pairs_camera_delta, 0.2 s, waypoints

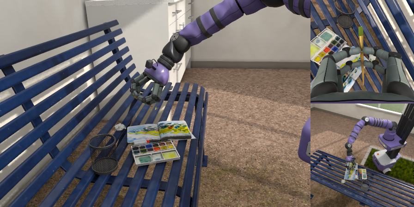R -60 -11 954, -59 81 5, -70 -54 46, 2, tips 18 -10 130, 18 8 131, -18 9 131, -18 -9 131. Camera 510, -5 -92 -39

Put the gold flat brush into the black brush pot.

position x=-28 y=-7 z=-40 rotation rx=-6.2 ry=+5.3 rz=+6.2 grip=-2 thumb thumb_x=+0 thumb_y=+4 thumb_z=-3 index index_x=+0 index_y=-9 index_z=-5 middle middle_x=+0 middle_y=-9 middle_z=-5 ring ring_x=+0 ring_y=+11 ring_z=-7
